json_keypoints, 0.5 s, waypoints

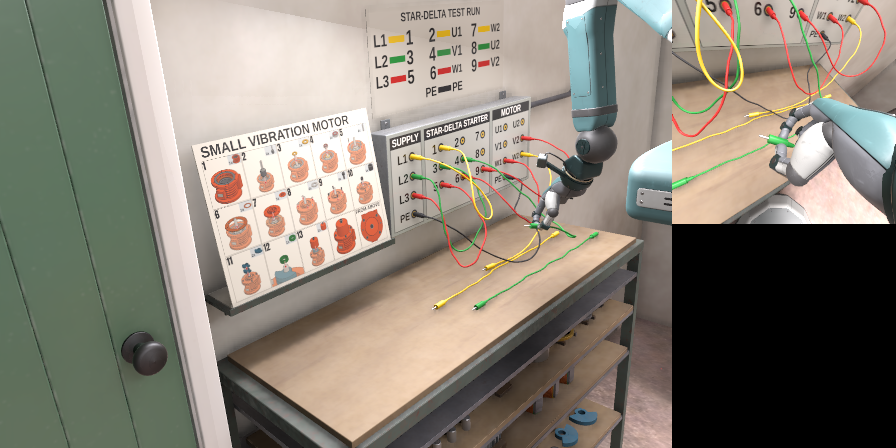R 407 -63 1006, 14 40 -90, 60 -76 -24, 0, tips 19 35 106, 23 56 108, 6 45 63. Camera -183 1025 1472, 72 -61 -33, -66 -74 -9
{"arm": {"points": [390.0, -111.6, 1114.6, 401.0, -55.8, 1008.4, 413.1, -71.0, 1003.6], "thumb": [19.2, 35.4, 105.6], "index": [22.9, 55.7, 108.0], "middle": [6.4, 44.7, 62.6]}}

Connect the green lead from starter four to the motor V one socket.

{"arm": {"points": [420.9, -231.9, 1158.7, 446.7, -172.9, 1057.0, 452.3, -190.8, 1050.0], "thumb": [20.4, 47.3, 99.4], "index": [20.9, 43.7, 100.0], "middle": [6.4, 44.8, 62.5]}}
